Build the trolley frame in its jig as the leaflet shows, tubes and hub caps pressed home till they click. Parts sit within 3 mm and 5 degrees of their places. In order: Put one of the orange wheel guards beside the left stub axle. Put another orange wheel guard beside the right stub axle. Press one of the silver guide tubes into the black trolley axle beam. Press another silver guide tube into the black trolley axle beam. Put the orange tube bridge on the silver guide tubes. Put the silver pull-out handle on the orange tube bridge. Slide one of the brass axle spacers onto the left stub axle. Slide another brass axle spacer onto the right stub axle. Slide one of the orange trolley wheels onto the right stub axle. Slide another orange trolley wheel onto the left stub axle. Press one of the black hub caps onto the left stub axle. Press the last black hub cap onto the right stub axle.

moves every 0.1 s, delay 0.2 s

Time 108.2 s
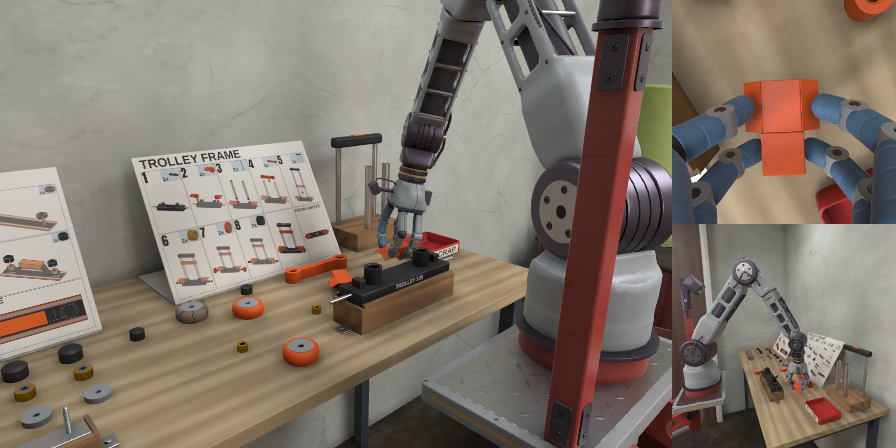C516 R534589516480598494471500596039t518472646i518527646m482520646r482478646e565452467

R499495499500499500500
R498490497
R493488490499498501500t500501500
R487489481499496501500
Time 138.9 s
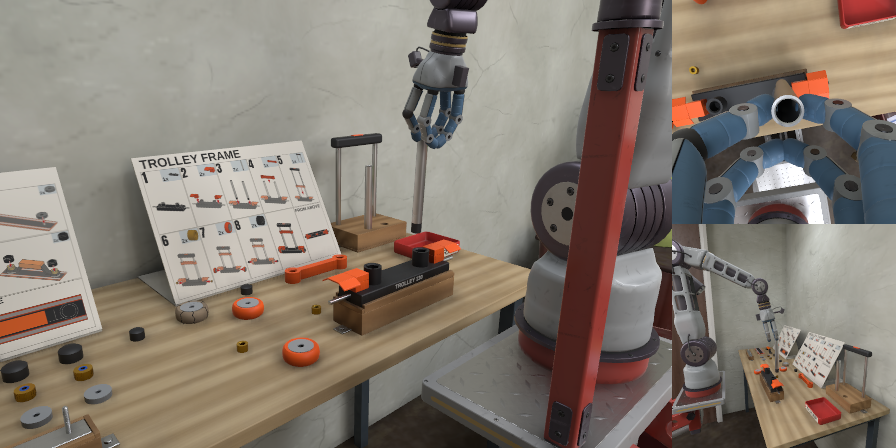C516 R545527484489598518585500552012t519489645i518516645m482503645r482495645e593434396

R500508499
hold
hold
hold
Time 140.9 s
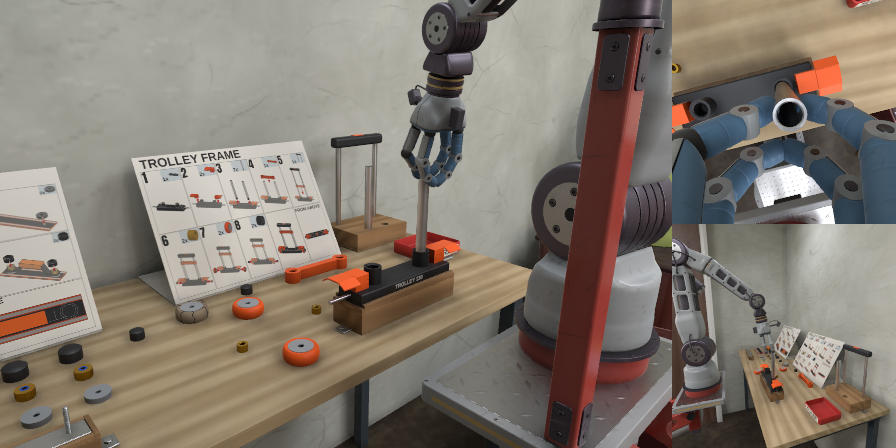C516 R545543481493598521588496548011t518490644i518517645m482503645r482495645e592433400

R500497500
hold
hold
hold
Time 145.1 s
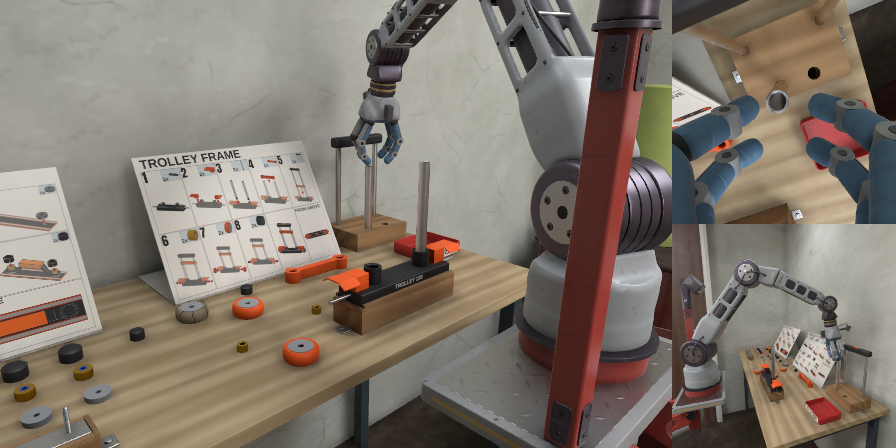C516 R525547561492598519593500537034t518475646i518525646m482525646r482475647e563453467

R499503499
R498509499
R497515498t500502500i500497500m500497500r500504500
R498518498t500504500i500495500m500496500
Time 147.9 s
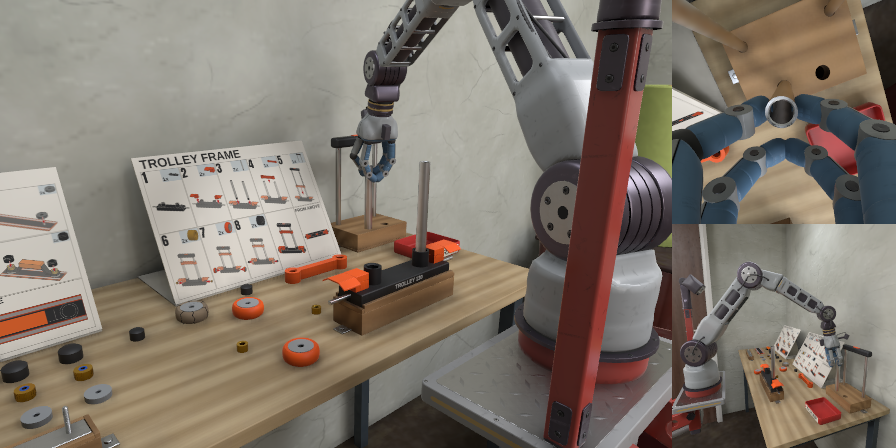C516 R524557560492598519593500537012t518486645i518513645m482505646r482496646e561455470

R500486500t501538473
R500485500
R500489500
hold
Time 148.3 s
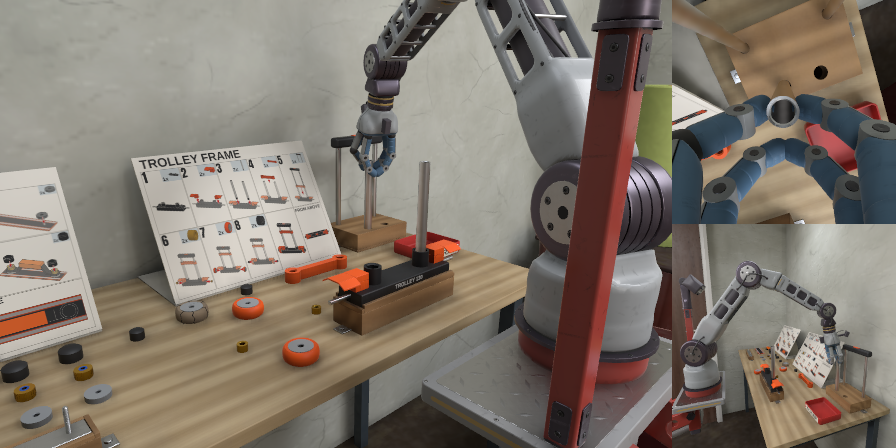C516 R524553561492598520593500537012t519486644i518514645m482505646r482496646e561454469

R500499500
hold
hold
R500490500
R500480500
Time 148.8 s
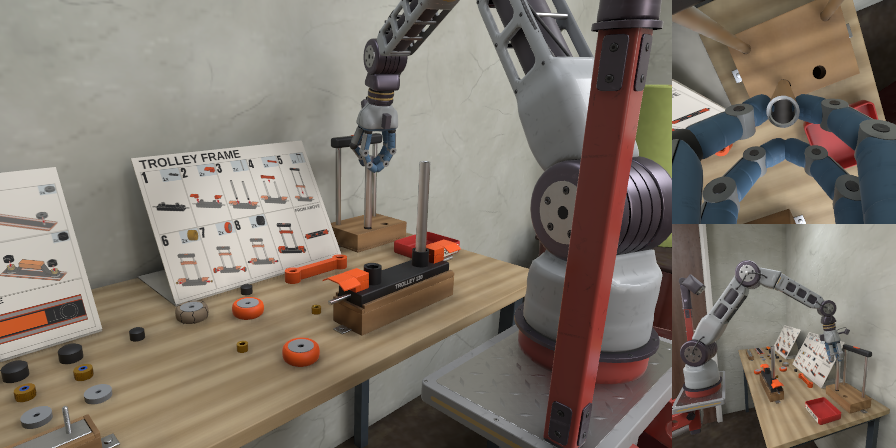C516 R524551560492598519593500537012t519486644i518514645m482505646r482496646e562454468

R500475500
R500477498500499500500
R500483489500498500500
R500489478500497500500
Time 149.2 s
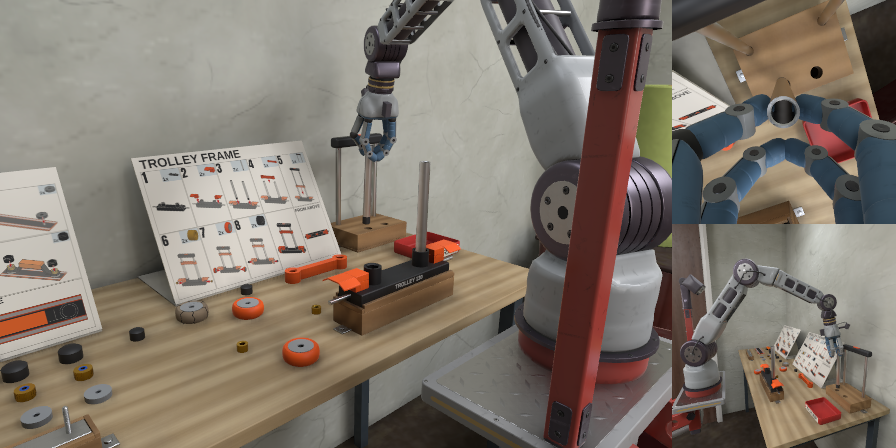C516 R524544560492598519593500537012t519486644i518514645m482505646r482496646e563452466

R500491463500496500500
R500490452500495500500
R499489444500493500500
R500488442500493500500
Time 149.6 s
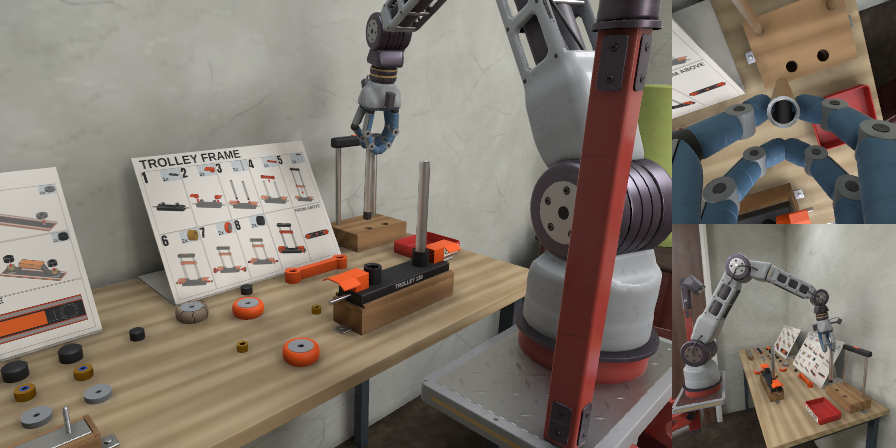C516 R524539549491598519591500542012t519486644i518514645m482505646r482496646e565447458

R500487441499492500500t499538473i501449454
R500486441499492500500
R499487441499491500500
R499486440499490500500
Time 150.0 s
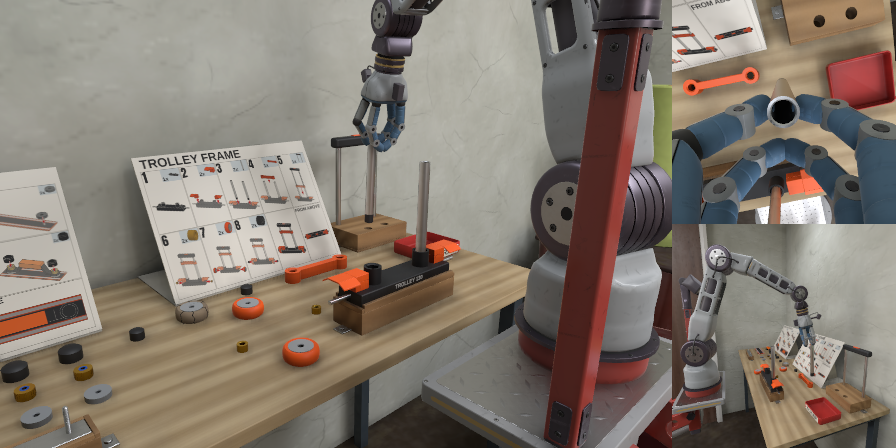C516 R524534524489598518586500552012t519486644i518514645m482505646r482496646e571438438

R499488440499490500500
R499489440500490500500
R498492440499490500500
R498495440499490499500
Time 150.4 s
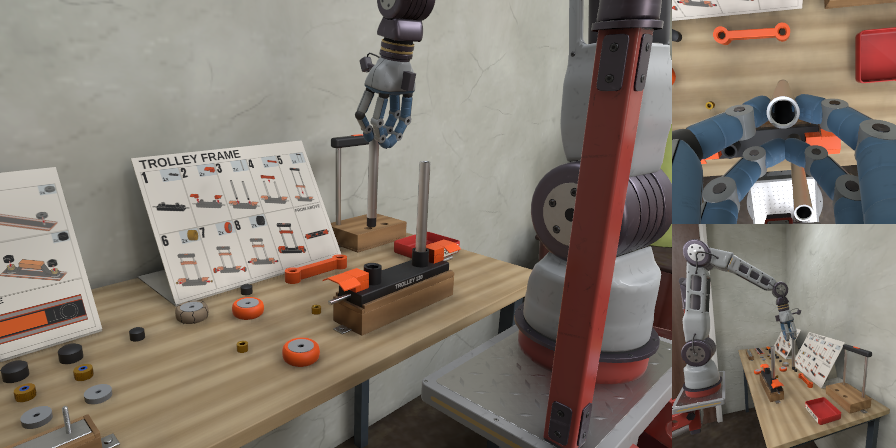C516 R524528499486598517578500563012t518486644i518514645m482505646r482496646e581433418

R497498441499491500500
R497500444499492500500
R498503453499493500500
R498505465499494500500
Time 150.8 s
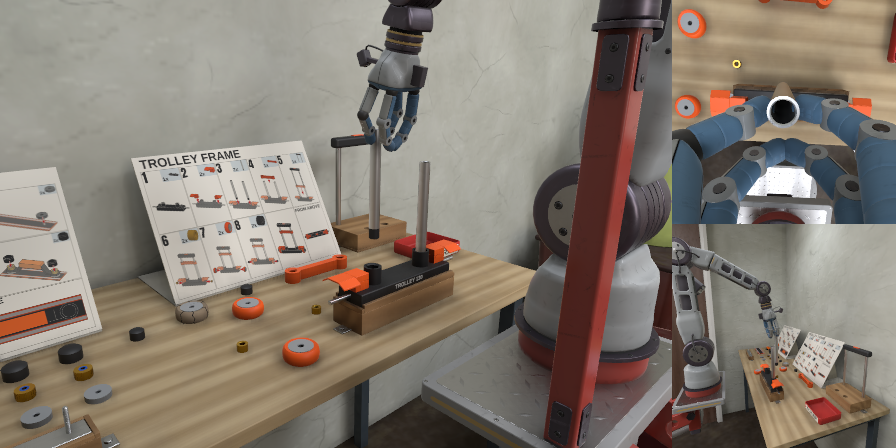C516 R524527474485598515568499573012t518486644i518514645m482505646r482496646e593433402

R499508480
R499511492499498500500
R499508498
hold
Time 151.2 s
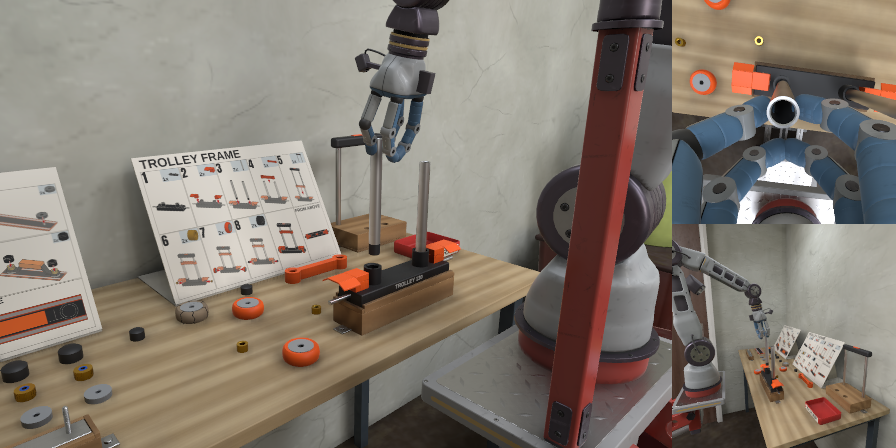C516 R523530461484598514563500578012t518486644i518514645m482505646r482496646e602435397

hold
hold
R499505500500501500500
R498510499501502499500
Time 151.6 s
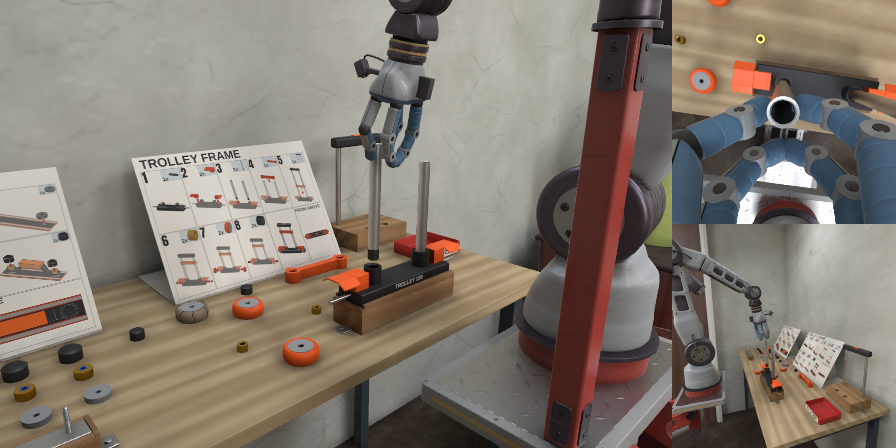C516 R523531461484598513562500578012t518486644i518514645m482505646r482496646e601434397

R498511499
R499509500
R500511500
R500514500
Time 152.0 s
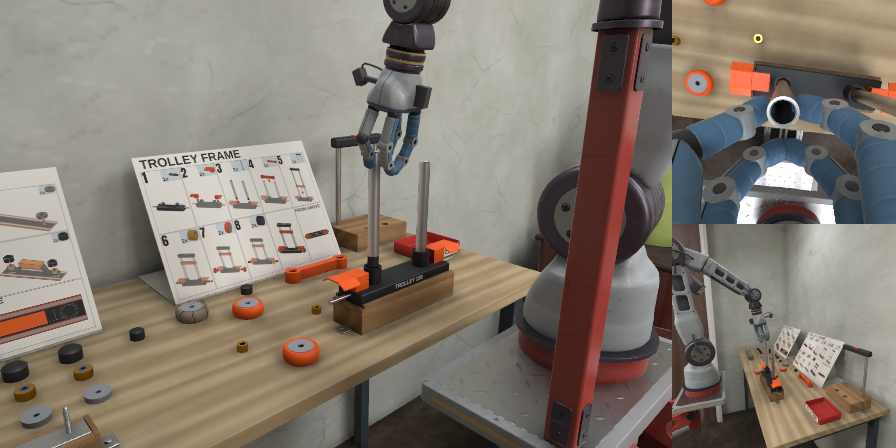C516 R523535460485598514564499577012t518486644i518514645m482505646r482496646e600434399

R500515500t500537474i501448453
R500514500i501448453
R500513500i501449453
R500511500i501449453
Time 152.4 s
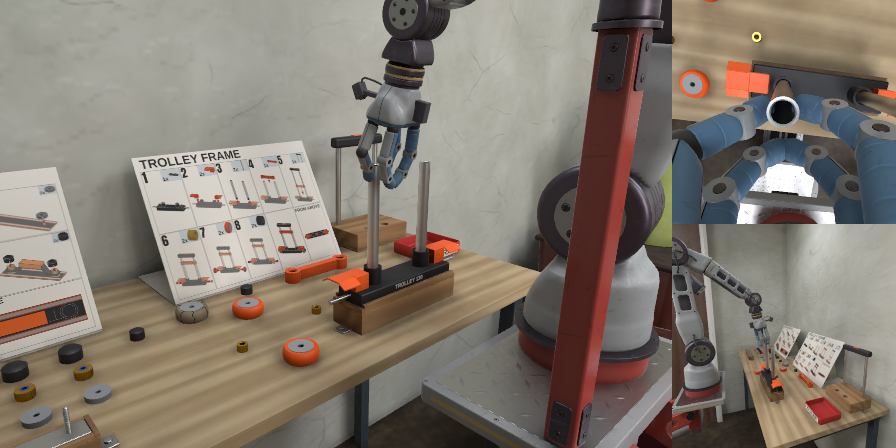C516 R523540460485598514564499577012t518486644i518514645m482505646r482496646e598434401

R501512500i501449454
R501514499t500538473i500449456
R501514499
R501511499
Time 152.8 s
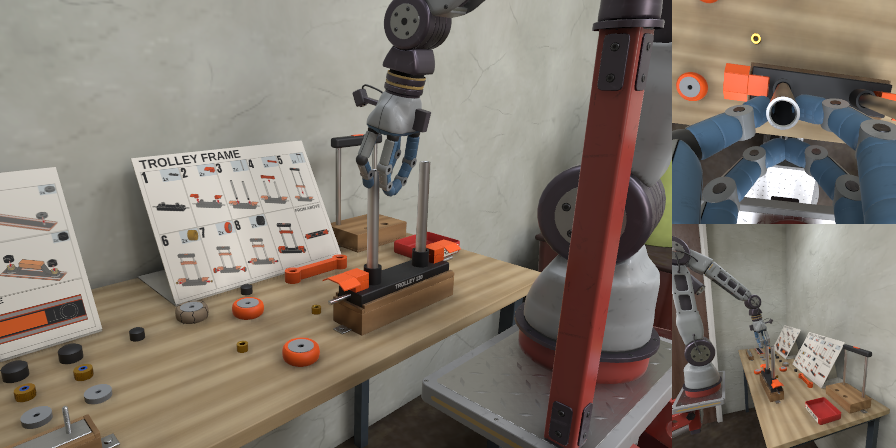C516 R522543461484597515564499577011t518486644i518513644m482505646r482496646e596433402

R501503499
R501497500
R500497500
hold
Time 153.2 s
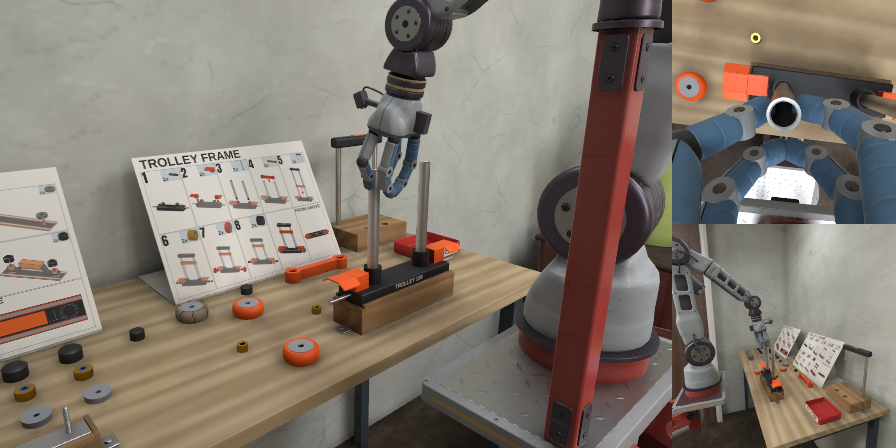C516 R523543460484598515564499577012t518486644i518514644m482505646r482496646e597434402

hold
Rt500530482i500457470m500456463r500545462
R500498500t500511495i500483493m500482491r500518490
Rt500499500i500499500m500499500r500501500
Ri500500499m500500499r500499500
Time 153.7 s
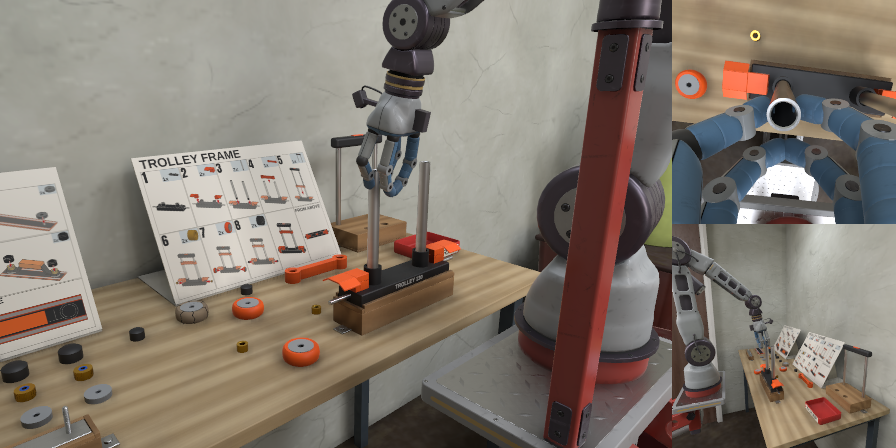C516 R523543460485598514564499577012t518486644i518514644m482505646r482496646e596433402

Ri500500499m500500499
Rt500500499i500500499m500500499r500500499
Rt500498500i500501500m500502500r500499500
Rt500492501i500506501m500507500r500493500
Rt500487502i500511501m500513500r500487500
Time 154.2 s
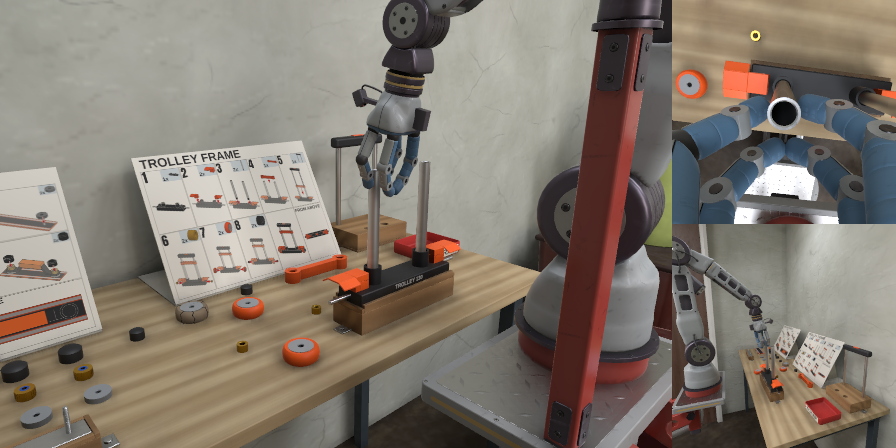C516 R523543460485598514564499577018t518483644i518517645m482508646r482493647e596433402

Rt500490501i500510501m500515500r500484499
Rt500495501i500505501m500512500r500487500
R500498500
R500490500t500502500i500498500
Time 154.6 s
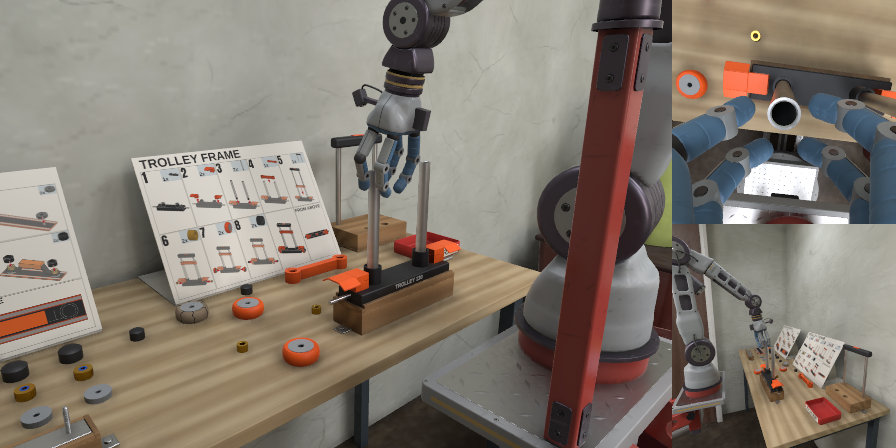C516 R523542460485598514564499577039t518472646i518526646m482520646r482481646e596433402

R499481500500499500500t500502500i500498500r500498500
R494475503501495500500t500503500
R487474508503491499500
R475478518506487500500
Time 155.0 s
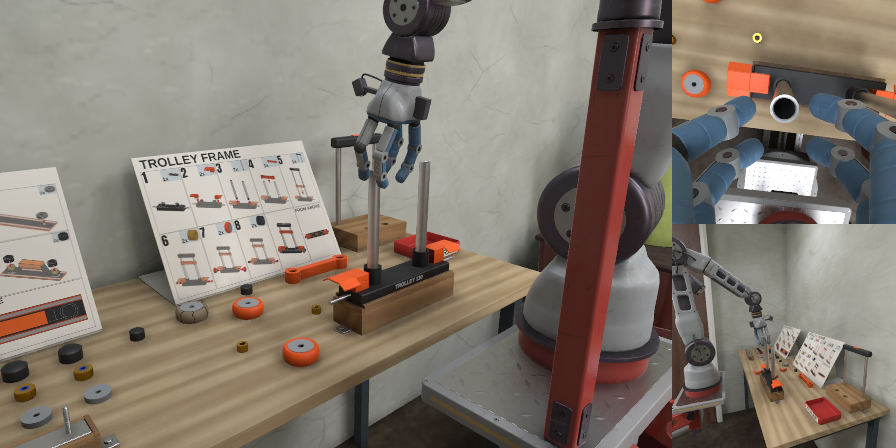C516 R522537461485598514562499578036t518473646i518526646m482525646r482475647e598434400

R465486528507484501500
R462501537508480501500
R465516541509478500500
R470531542509476497500
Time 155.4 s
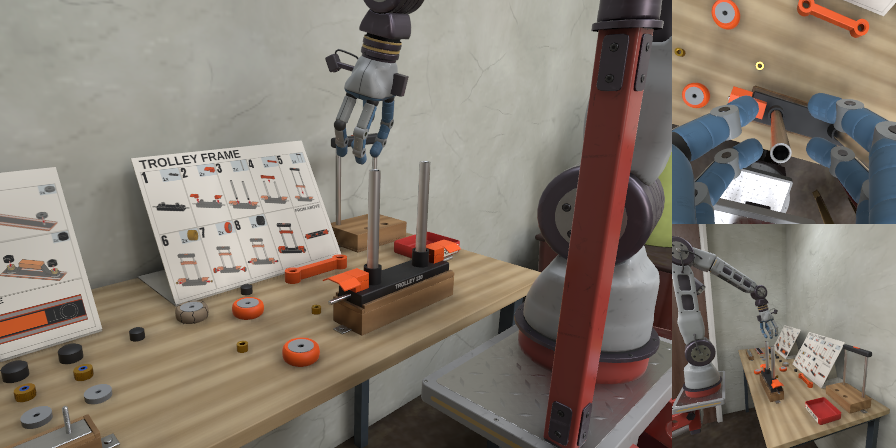C516 R510529470481596519545492589034t518475646i518525646m482525646r482475647e594433404

R476540541507475495500
R482546539505474493500
R486549537504473492500
R489551535502473491500
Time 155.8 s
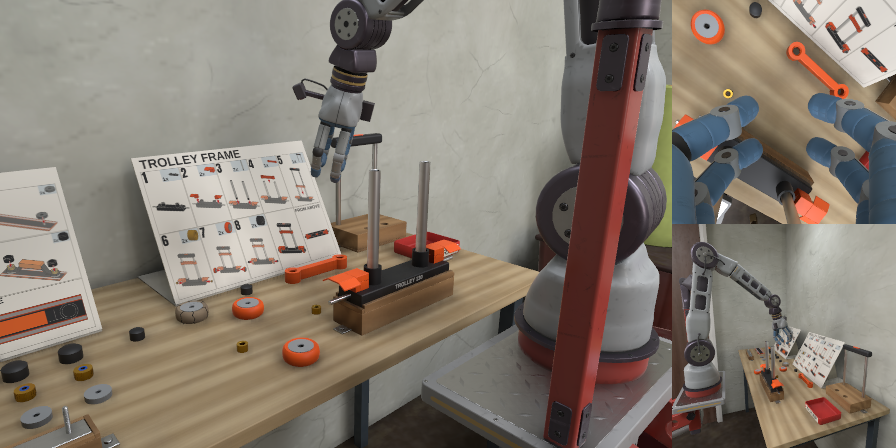C516 R498542487479595521511481598034t518475646i518525646m482525646r482475647e575434419

R491551533501473491500
R492552532501473491500
R492552531500473491500
R492549527500475491500
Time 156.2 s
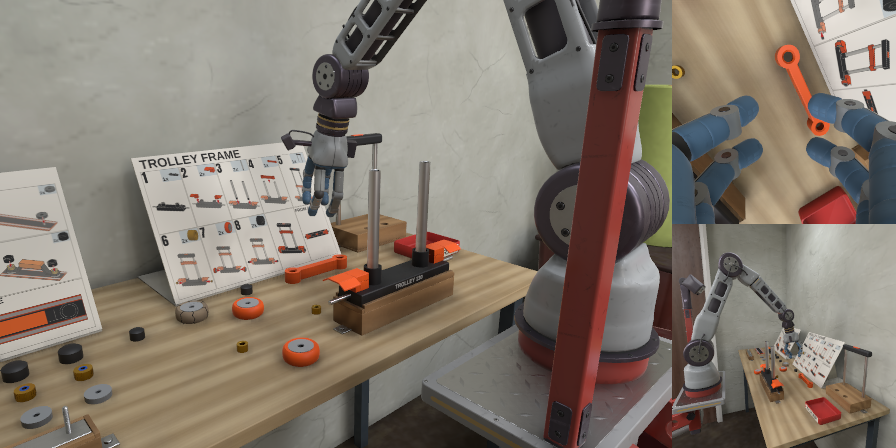C516 R493564501484597516470480593034t518475646i518525646m482525646r482475647e557441438

R494544523500479493500
R496535514500487496500
R497525507500494498500
R498512502
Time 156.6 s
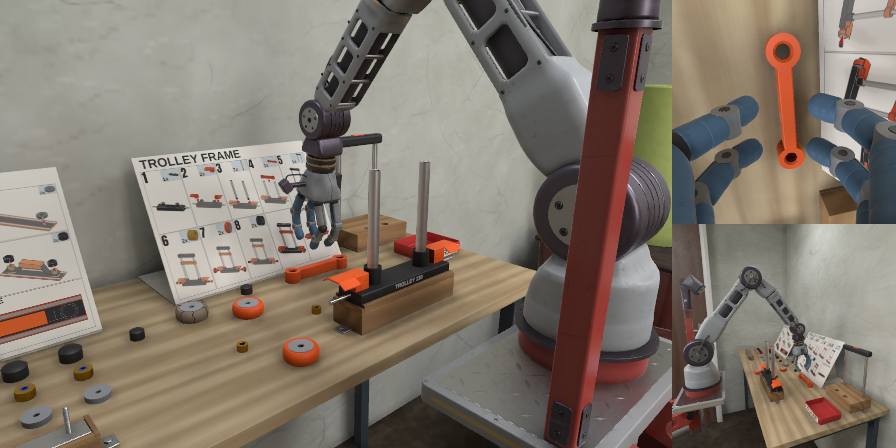C516 R491584512491599511439486578034t518475646i518525646m482525646r482475647e543453455

hold
hold
R500500500
R500502500
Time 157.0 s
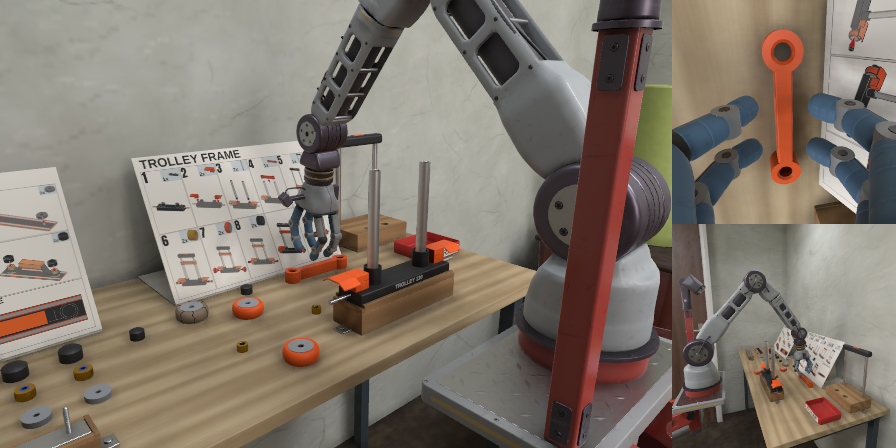C516 R490588513491599511436486576034t518475646i518525646m482525646r482475647e539458459

R500508501500500501500
R500514501t500501500i500499500m500499500r500502500
R500518502t500504500i500495500m500496500r500505500
R499520502
R498520502t500504500i500495500m500496500r500505500
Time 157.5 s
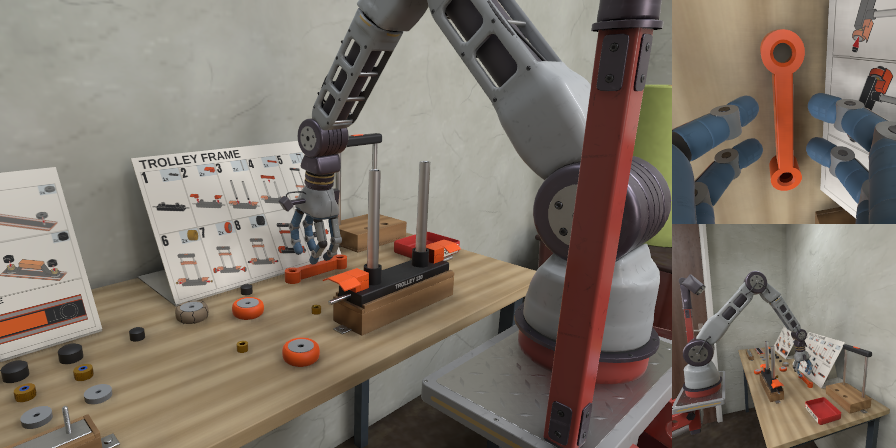C516 R490592513491599511436486576034t518475646i518525646m482525646r482475647e538459461

R498517502t501500500i500499500m500499500r500502500
R499510501t500509497i500486495m500486495r500514495
Rt500501500i500499500m500499500r500501500
Rt500503500i500495499m500496499r500505499
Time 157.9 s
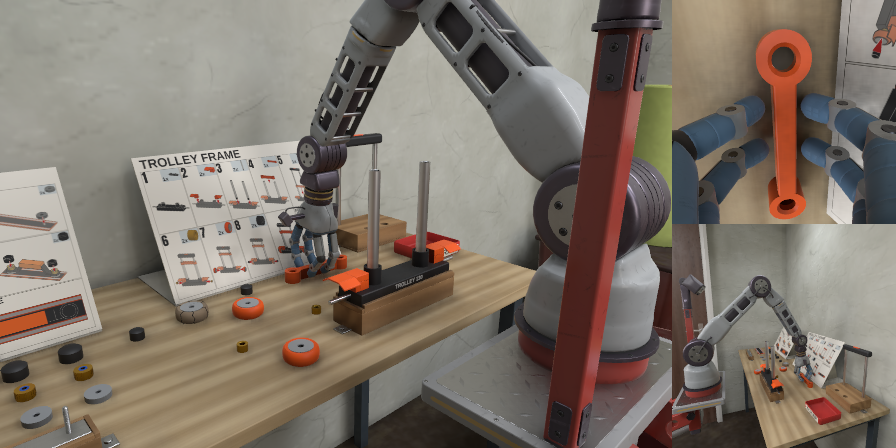C516 R489600514491599511436486576025t518479646i518520646m482521646r482480647e535464464

Rt500513495i500481492m500480492r500521491
Rt500531482i500458472m500458472r500543471
Rt500539472i500450456m500449456r500551454
Ri500452458m500451458r500550455
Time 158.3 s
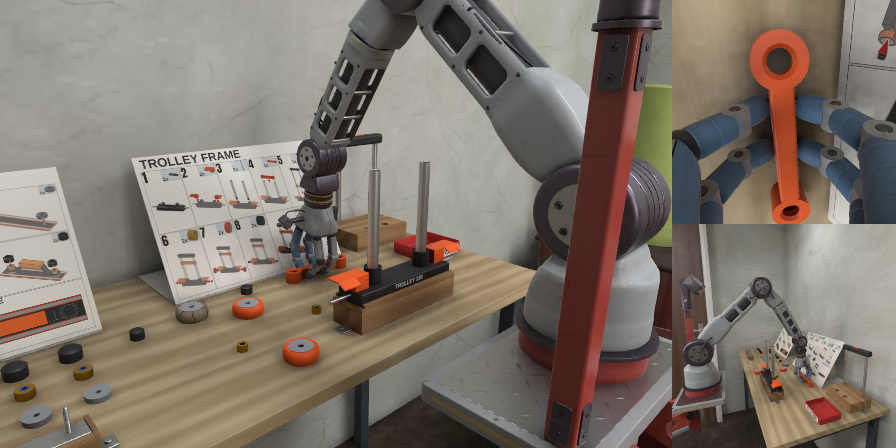C516 R489600514491599511436486576013t518484645i518513645m482515645r482487645e535464465

R500499500t500537474i500453459m500452459
R500494500
R500488500
R500482500
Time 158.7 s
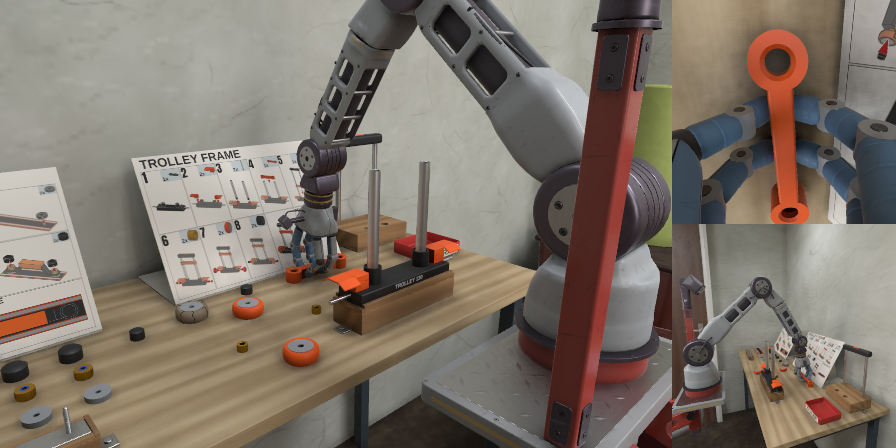C516 R489600514491599511436486576009t518486644i518511643m482513644r482488644e535464465

R500478500
R500479500
R500484500
R500491500
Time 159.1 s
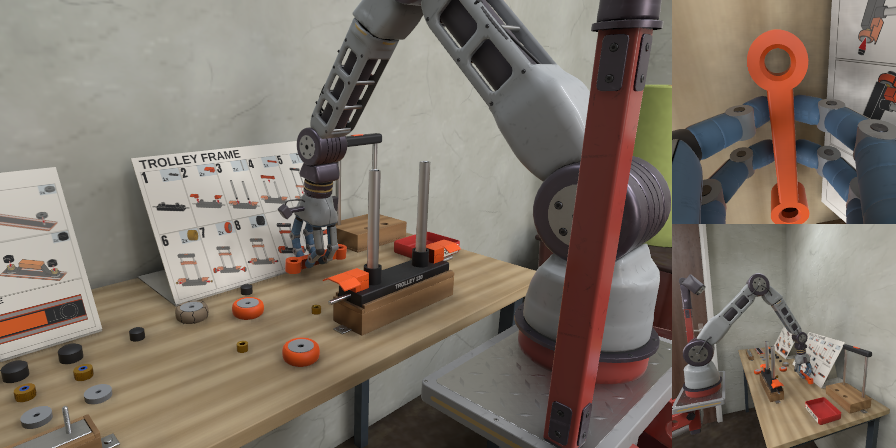C516 R489594514490599511436486576009t518486644i518511643m482513644r482488644e537460462

hold
hold
hold
R501492500
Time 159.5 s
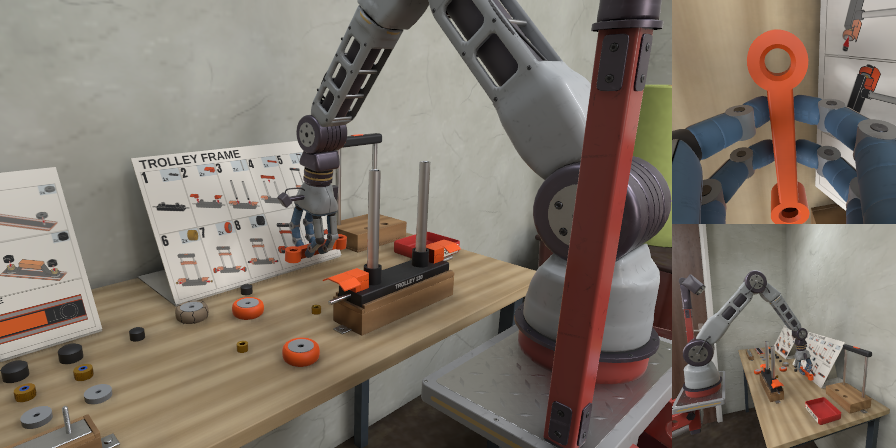C516 R489589514490599511436486576009t518486644i518511643m482513644r482488644e539458460

R503484498499500500500
R507474494499500499500
R512467489
R517457483499500499500
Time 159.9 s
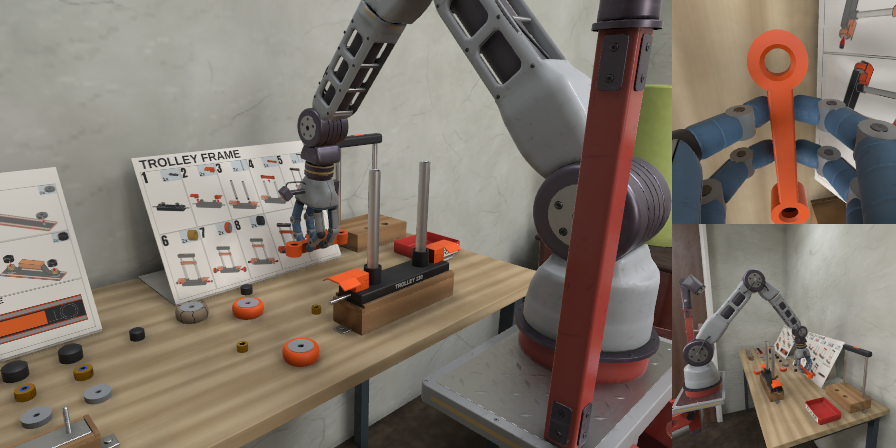C516 R490585513491599510436486576009t518486644i518511643m482513644r482488644e540457459

R521452480498500498500
R522450478498500498500
R522450477498501498500
R523450475498501498500
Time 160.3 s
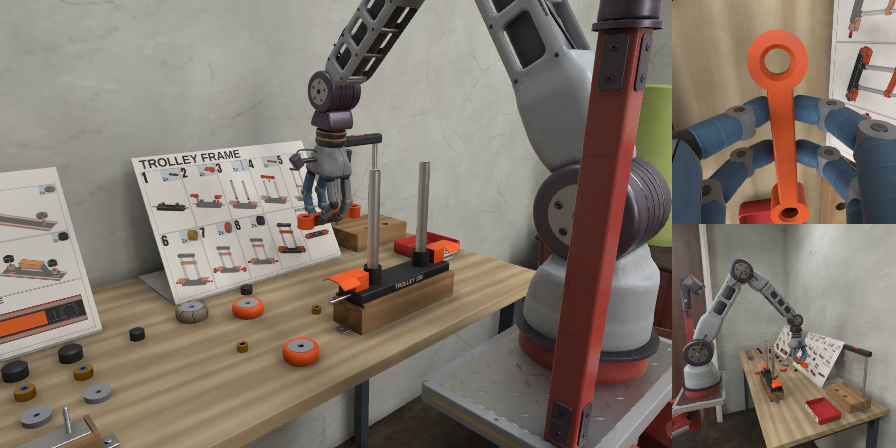C516 R498566506493599508436489576009t518486644i518511643m482513644r482488644e550447448

R523452474498500498500
R525455471498500498500
R527459469
R528464467498500498500
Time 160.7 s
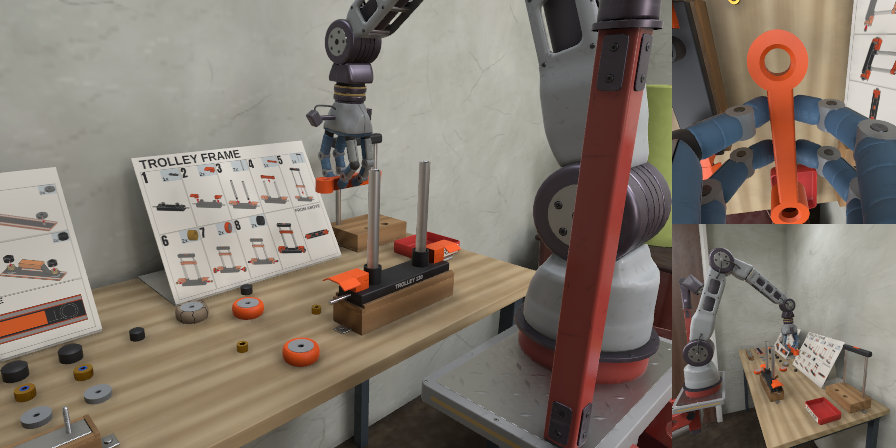C516 R508546495495600506436492577009t518486644i518511643m482513644r482488644e565438433

R527470469
R522479475
R516487482499500499500
R507494491
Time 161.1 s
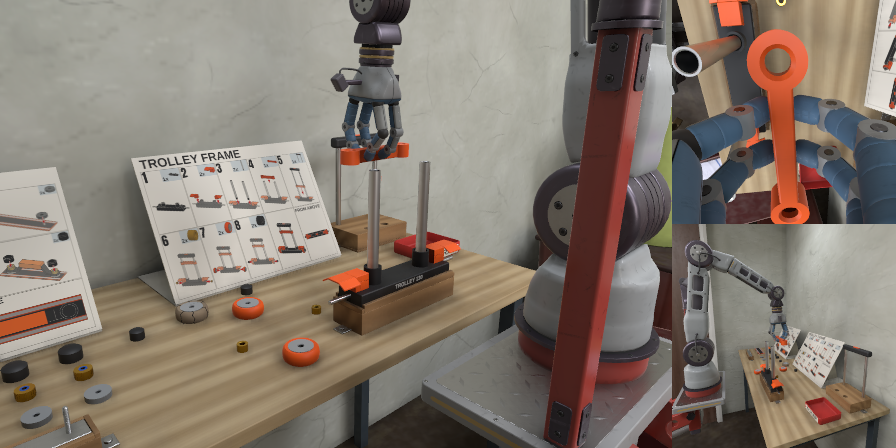C516 R520532482496600505436494577009t518486644i518511643m482513644r482488644e579433417

R502498497
R500500500
hold
R501500499
R505501494
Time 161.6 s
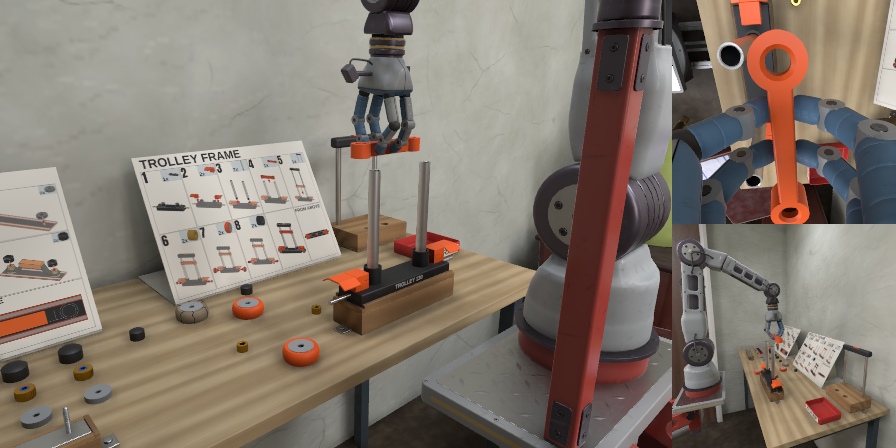C516 R523529479497600504436495577009t518486644i518511643m482513644r482488644e584433412

R510501488
R513502484
R512503485
R508506490500501499500t500536475r500550454
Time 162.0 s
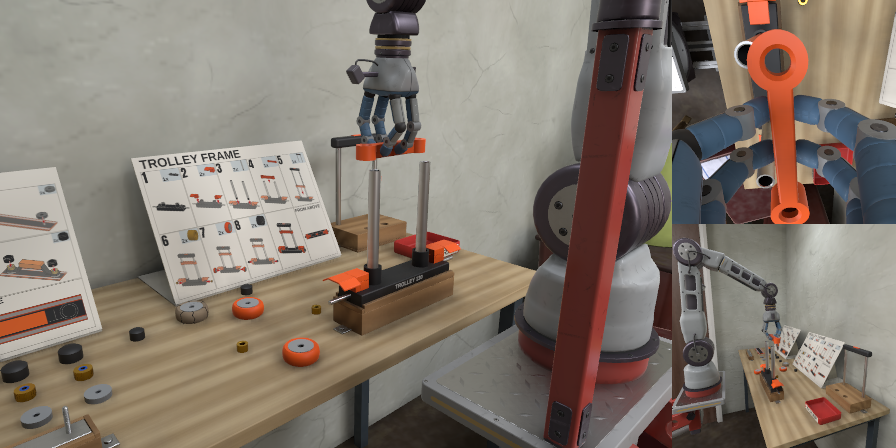C516 R525530475497600504436495577009t518486644i518511643m482513644r482488644e586433409

R503509496
R501511499500500500500
R500511500
R500511500
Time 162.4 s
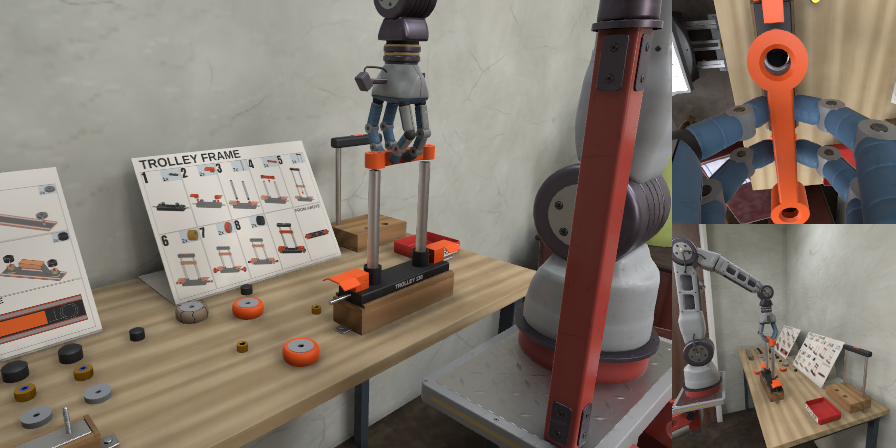C516 R528533472498600504437495577009t518486644i518511643m482513644r482488644e589433406

R500511500
R500507500
hold
hold
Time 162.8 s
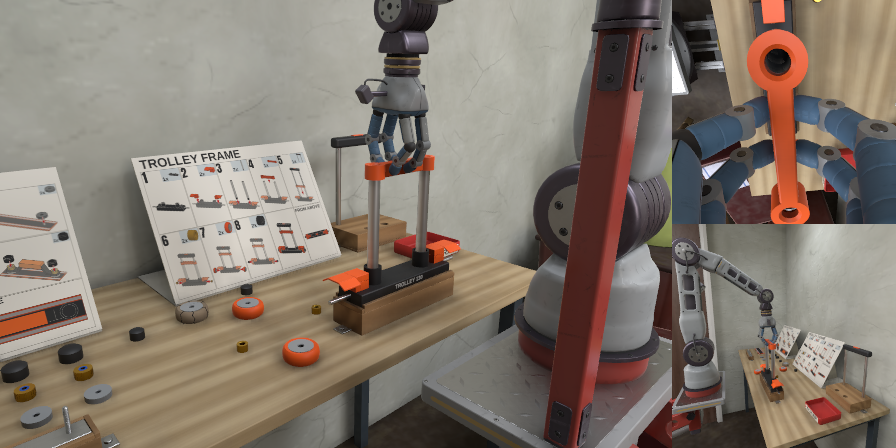C516 R528538472497600504437495577009t518486644i518511643m482513644r482488644e588433408

R500501500t500529483i500461472m500460472r500542468
Rt500510495i500484493m500484493r500517492
Rt500499500i500499500m500499500r500501500
Ri500500501m500500501r500500501
R500502500i500501500m500501500r500501500
Rt500500499r500500499
Rt500498500i500502499m500502499r500499499
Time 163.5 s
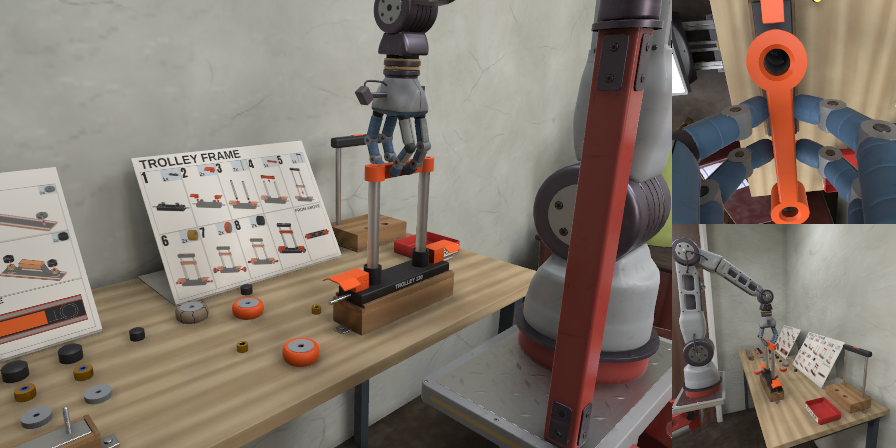C516 R528538472497600504437495577013t518484645i518513645m482515645r482485646e588433408

Rt500496500i500503499m500503499r500497499
Rt500496500
R500499500t500498500i500502500m500502500r500497500
R500493500t500498501i500505502m500504502r500495501
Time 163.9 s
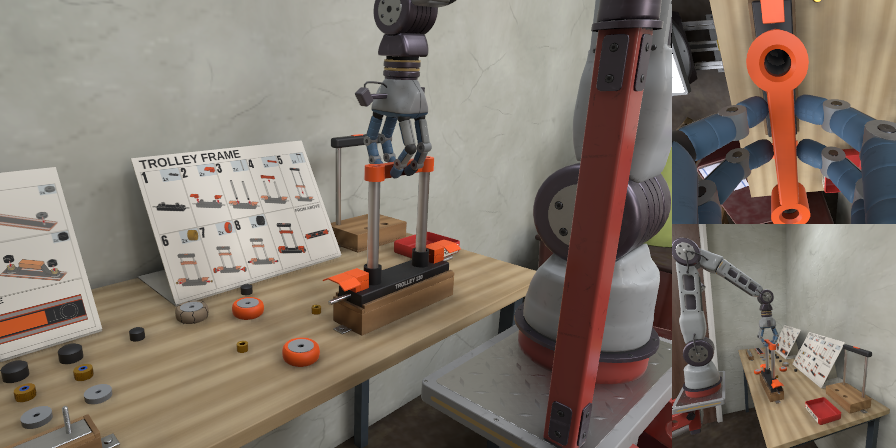C516 R528538472497600504437495577018t518481644i518515644m482517644r482484645e588433408

R500485500t500498502i500506502m500504502r500494502
R500477500t500497502i500506502m500504502
R500472500m500503501
R500474500
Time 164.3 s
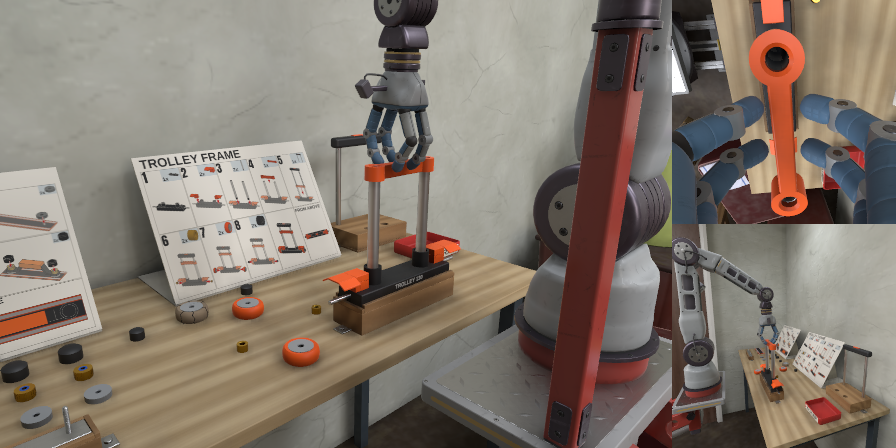C516 R528534472497600504437495577026t518478646i518520645m482521645r482479646e589433407

R500481500r500499500
R500490500t500499500i500501500r500499500
hold
hold
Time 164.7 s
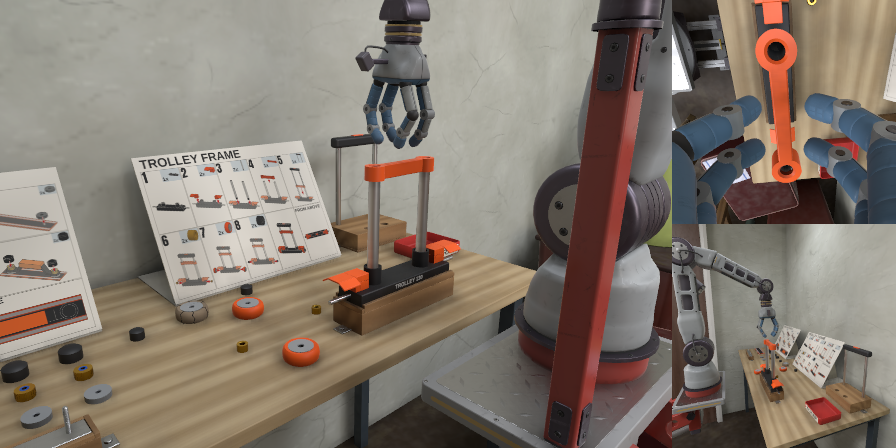C516 R528524472497600504437495577030t518477646i518523646m482523646r482477646e591433404

hold
B504500500
B515500500
B526500500
B528500499
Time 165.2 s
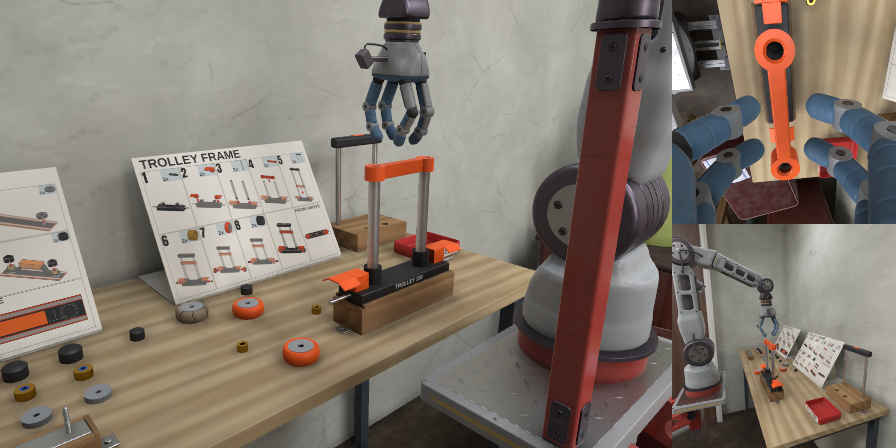C516 R528524473497600504437495577031t518476646i518523646m482523646r482476647e591433404

B518500499
hold
hold
hold
